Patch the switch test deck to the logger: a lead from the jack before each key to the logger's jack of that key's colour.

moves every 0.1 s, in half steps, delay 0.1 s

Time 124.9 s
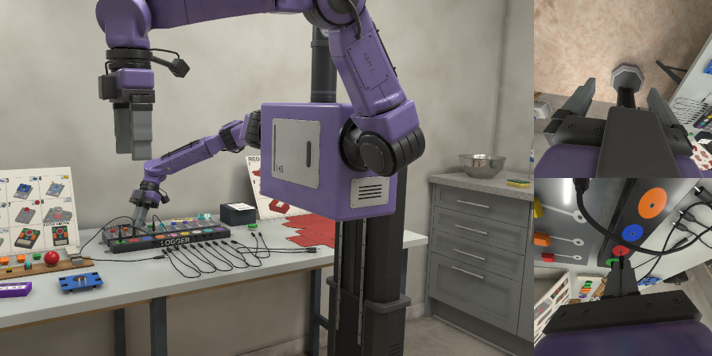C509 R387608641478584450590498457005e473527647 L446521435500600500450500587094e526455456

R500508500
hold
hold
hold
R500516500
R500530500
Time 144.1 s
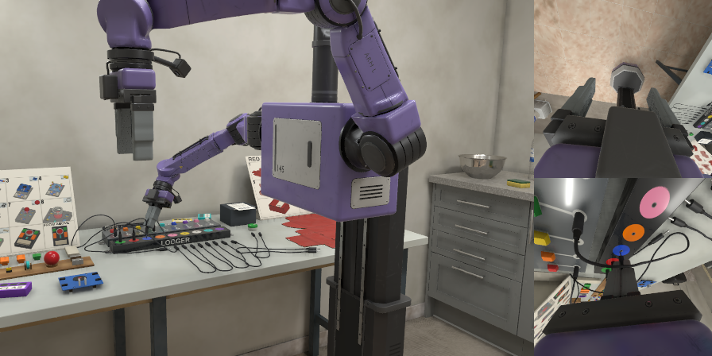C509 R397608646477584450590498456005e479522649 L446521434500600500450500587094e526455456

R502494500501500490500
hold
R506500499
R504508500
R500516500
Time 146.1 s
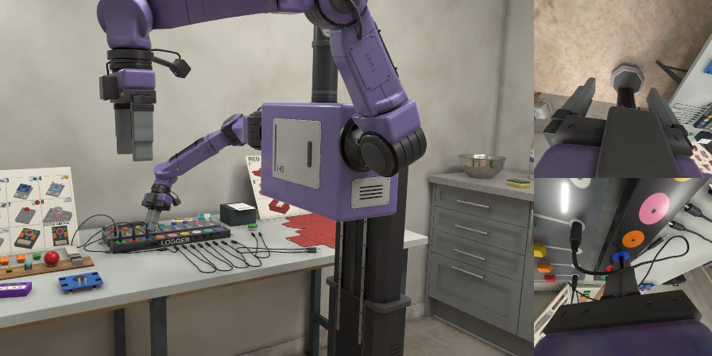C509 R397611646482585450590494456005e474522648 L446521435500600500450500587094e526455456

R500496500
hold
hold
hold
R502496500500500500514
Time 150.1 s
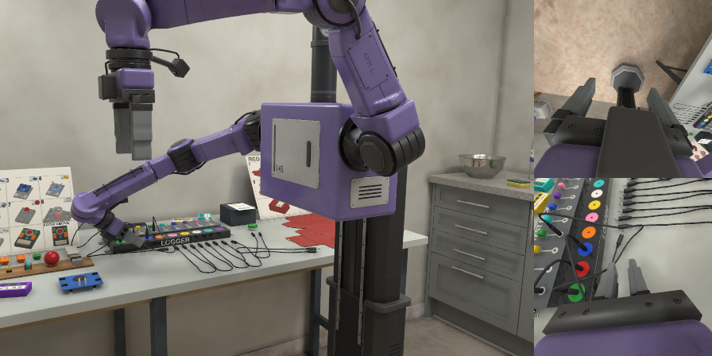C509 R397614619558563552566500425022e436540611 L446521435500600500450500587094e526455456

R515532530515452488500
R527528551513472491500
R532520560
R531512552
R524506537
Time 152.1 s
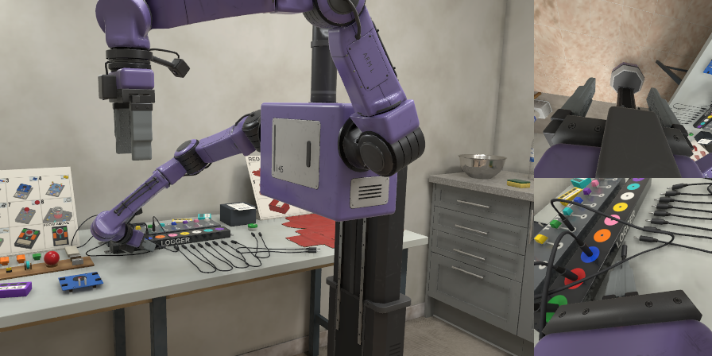C509 R404622632546553571584500446001e441542618 L446521435500600500450500587094e526455456

R506496487
R511494471
R520490448
R526490430
R531496419
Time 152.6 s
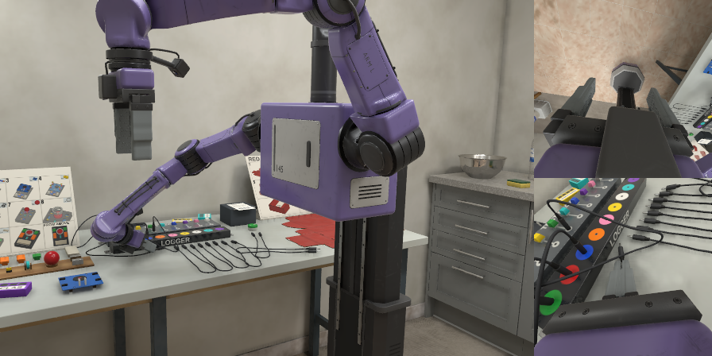C509 R406621627545553571584500446001e441542618 L446521435500600500450500587094e526455456

R531502419e490506483
R528508429e492510481
R522508446500500498518
R514506467
hold
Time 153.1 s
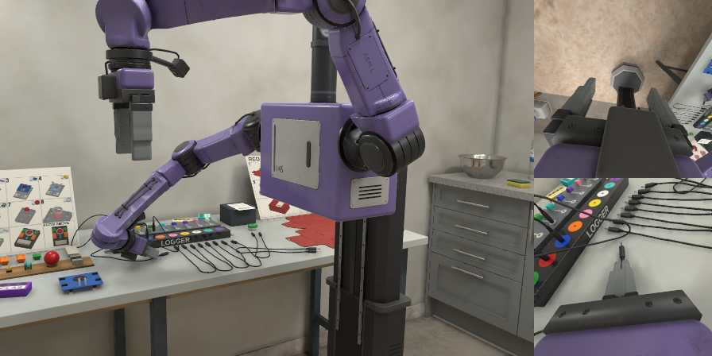C509 R412622612545553572584500446016e439542615 L446521435500600500450500587094e526455456

hold
R500498498
R500482500
R498464498498504502500
R491456489493514507500
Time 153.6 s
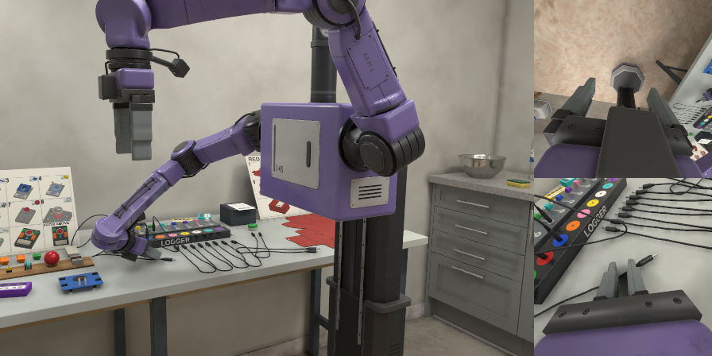C509 R412621611546553571584500446019e439542614 L446521435500600500450500587094e526455456

R484460478484528514500
R477468469480538518500
R473474467478542520500
R475478469480536516500
R481482476485528512500
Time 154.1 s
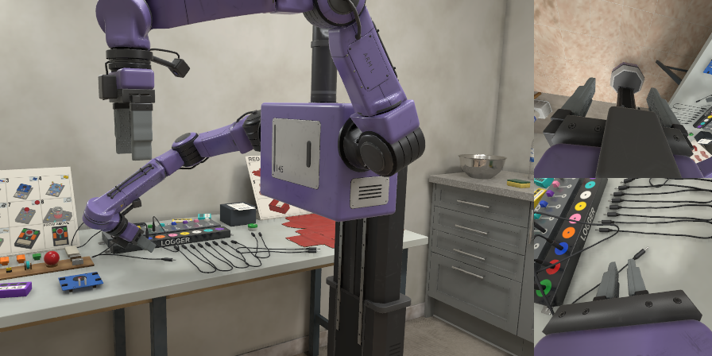C509 R408613606553565554571501429019e439536618 L446521435500600500450500587094e526455456

R490488485491518507500
hold
hold
R500500500
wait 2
R508504505502520496500
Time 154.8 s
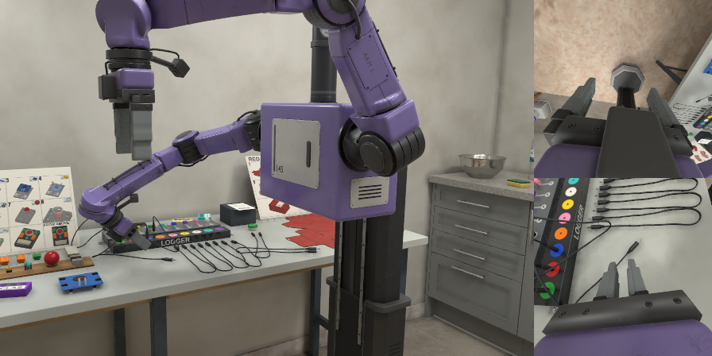C509 R406611603555570545563500422019e439534619 L446521435500600500450500587094e526455456

R517508510507542491500
R523512515508558485500
R523514515508562483500
R522514517506564481500
R523512515506564481500
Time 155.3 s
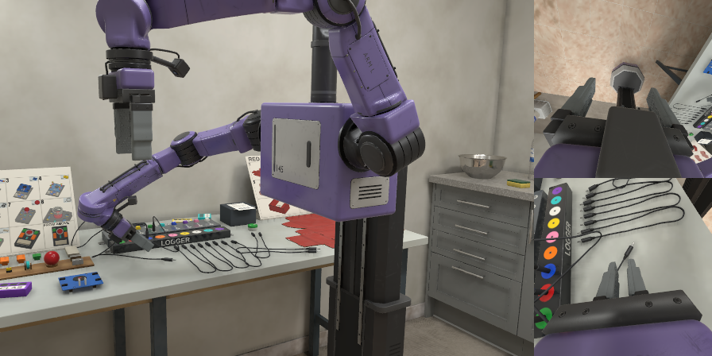C509 R409613605570565530540500408019e438536616 L446521435500600500450500587094e526455456

R524512517504564480500
R525514515502560482500
R529526509501544488500
R534536504
R532538500
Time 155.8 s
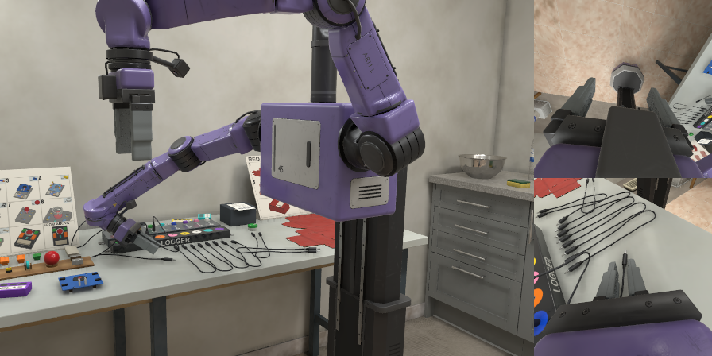C509 R414616608584554497497500400019e437540613 L446521435500600500450500587094e526455456

R526530499e513514513
R514518498
R508508499500500500481
hold
hold
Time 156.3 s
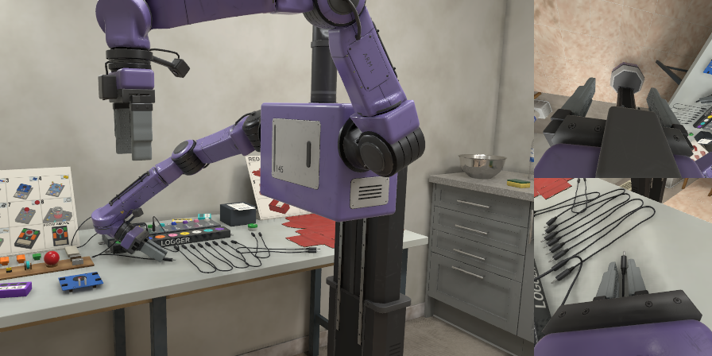C509 R419622608585553495493500400008e439542615 L446521435500600500450500587094e526455456

hold
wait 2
R500476502500500504500
R499448506499498508500
R498410518502494522500
R499386532502490534500
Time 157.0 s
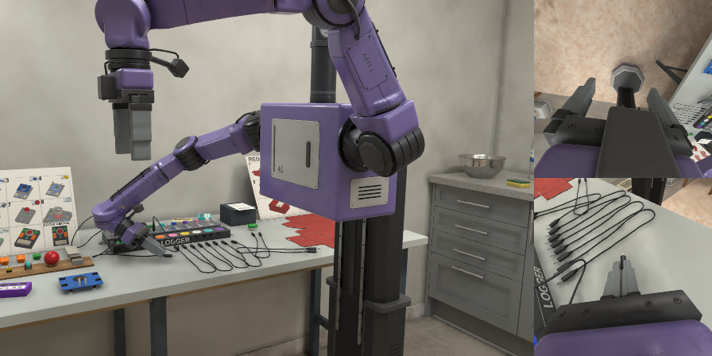C509 R419617609583555495494500400005e440539618 L445521435500600500450500587094e526455456

R496374552501484548500
R496376572498480554500
R494390590498474556500
R493404604498472558500e627440574
R491420616496468558500e628448560
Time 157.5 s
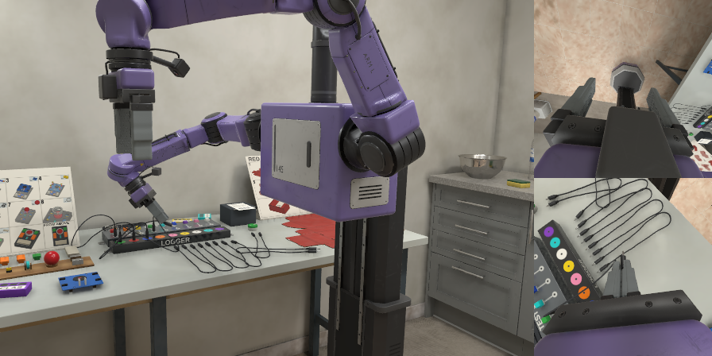C509 R418593622558581504507500400005e459520640 L446521435500600500450500587094e526455456

R492432624493466560500e639468551
R494448628489464559500e641488540
R496462628485462561500
R498478629481460560500
R500492625479458560500
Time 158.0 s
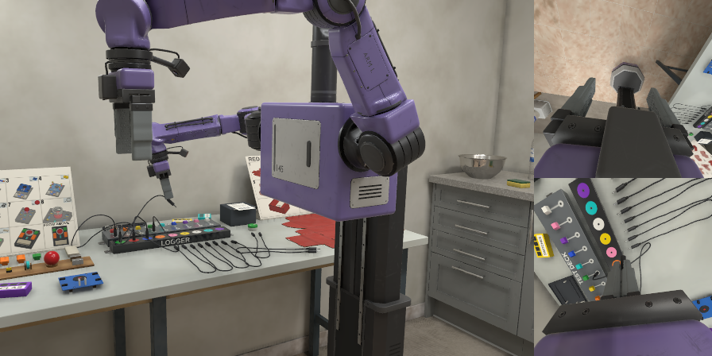C509 R416581648517598507532501405005e487514651 L446521435500600500450500587094e526455456

R503508617477458560500
R504522607474456557500
R506540595470456557500e557608478
R507554583466456555500e523612474
R507576567464458550500
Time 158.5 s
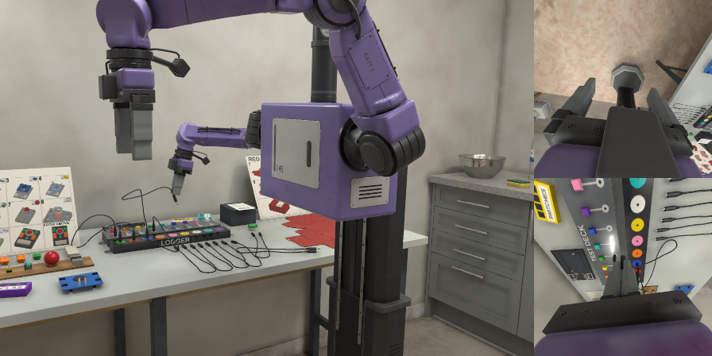C509 R417584671476596486559503419005e508530650 L446521435500600500450500587094e526455456

R506590553467462543500
R504598533479474528500
R502592518490486515500
R499568506e477532487
R500540502
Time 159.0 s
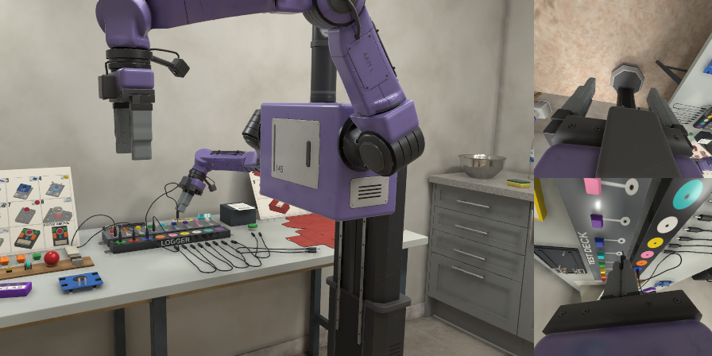C509 R418603680460583463573505432005e504547645 L446521435500600500450500587094e526455456

R500520500
R500514500
R500516500
R500520500
hold
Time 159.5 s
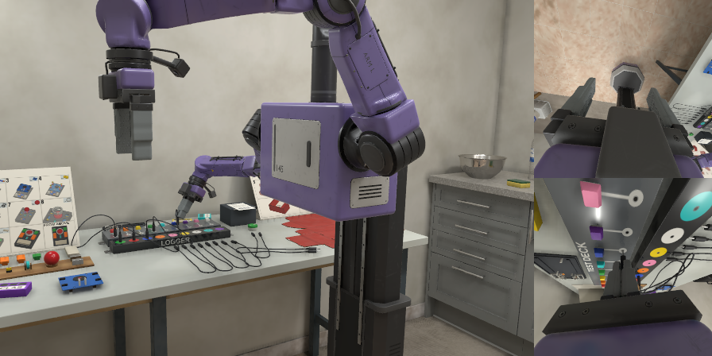C509 R418608680460584463573505432005e502550644 L446521435500600500450500587094e526455456

R500508500
hold
hold
hold
R500516500
R500528500
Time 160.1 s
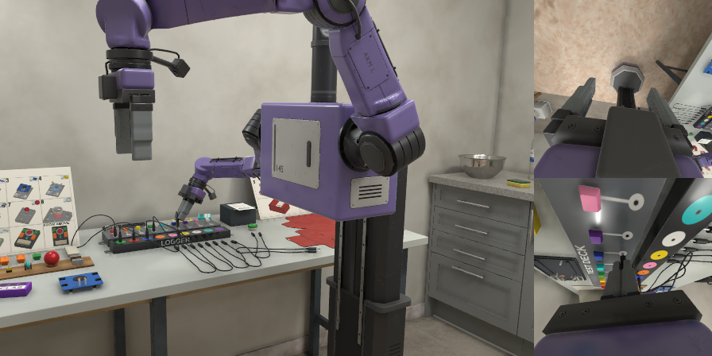C509 R418609680459583463573506432005e501550644 L446521435500600500450500587094e526455456

R500536500
R500540500
hold
R502532502
R502516502
